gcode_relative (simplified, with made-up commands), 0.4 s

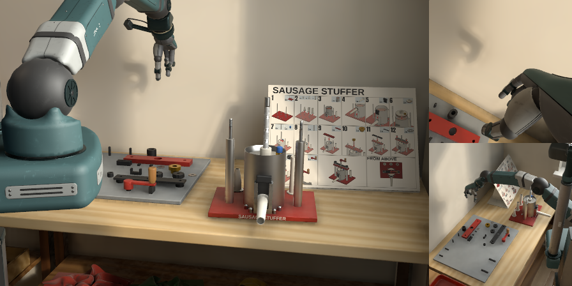R 350 710 1139, -6 5 -100, 50 87 2, 37, tips 15 11 124, 15 83 125, 6 43 74. Base. Camera 149 -1077 1391, 19 95 -25, 98 -19 1

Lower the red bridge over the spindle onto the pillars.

G91 G1 X-10.7 Y7.9 Z-90.5 A-1.3 B-1.7 C4.0 S37.7
